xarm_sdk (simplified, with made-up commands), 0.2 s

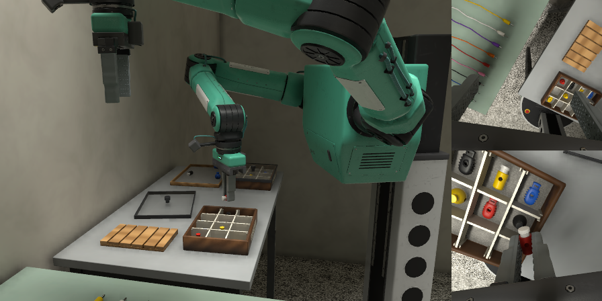R 405 47 76, 0 -1 -100, 32 -95 1, 13. L 623 343 374, 0 0 -100, 0 -100 0, 110. Camera 507 1000 419, -10 -97 -22, -99 10 -1
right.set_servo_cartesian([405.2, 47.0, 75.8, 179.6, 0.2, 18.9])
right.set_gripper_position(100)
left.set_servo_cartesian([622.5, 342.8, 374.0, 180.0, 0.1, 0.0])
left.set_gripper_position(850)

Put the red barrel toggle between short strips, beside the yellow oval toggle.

right.set_servo_cartesian([396.2, 106.8, 71.8, 179.9, -0.3, 0.4])
right.set_gripper_position(0)
left.set_servo_cartesian([622.5, 342.8, 373.9, 180.0, 0.1, 0.1])
